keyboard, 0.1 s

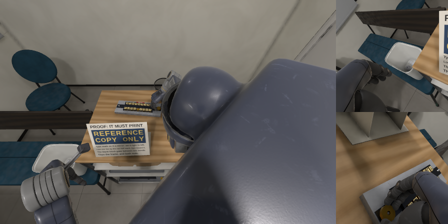R -61 731 564, 0 100 0, -91 0 -41, 21, tips 15 29 124, 24 65 125, 6 65 125, -10 40 62, -21 40 55. L -352 542 107, 0 100 0, 88 0 -47, 96, tips 15 12 123, 21 -106 124, 4 -106 125, -13 -107 122, -28 -104 102. Base. Head -62 54. Camera 771, 0 81 59, 100 0 0

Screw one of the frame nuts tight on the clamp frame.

R> d1 s1 e11 x15 thumb 0 2 -2 middle 0 0 -1 ring 0 0 -3 little -1 0 -2
